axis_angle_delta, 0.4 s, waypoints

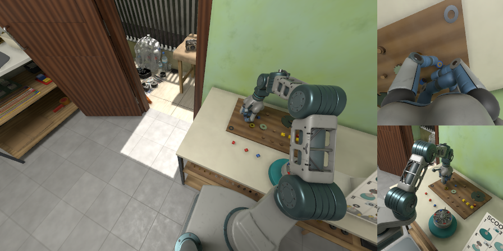R 635 97 850, -2 4 -100, 90 43 0, 13, tips 0 -20 157, -15 0 130, 0 13 158, 23 0 97. Base. Camera 4 192 1543, 51 23 -83, 41 -91 0

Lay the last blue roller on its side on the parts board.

position: 1.1 0.4 -0.1; rotation: -0.90 -0.43 0.00 32.9; gripper: 0.0; thumb: 0.0 0.5 -0.2; index: -0.2 0.0 -0.3; middle: 0.0 -0.8 -0.4; ring: 0.1 0.0 0.2
base: 0.0 0.0 0.0
